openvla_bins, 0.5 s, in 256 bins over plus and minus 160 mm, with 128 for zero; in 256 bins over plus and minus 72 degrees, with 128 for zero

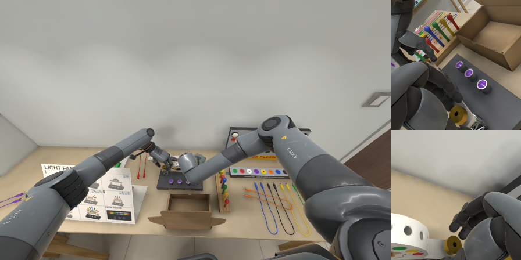R 5 217 758, 0 75 67, 52 -57 64, 37, tips 17 20 124, 26 74 124, 6 74 125, -13 40 67. L -186 214 762, 0 74 67, -97 -16 18, 35, tips 17 -20 123, 26 -73 125, 6 -70 124, -13 -40 66. Base. Camera 782, 0 -74 -67

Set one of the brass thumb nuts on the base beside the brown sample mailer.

128 128 128 128 128 128 39 128 136 128 127 121 128 128 120 128 128 128 128 129 128 128 128 128 128 44 128 120 128 127 136 128 128 136 128 128 128 128 128 128 128
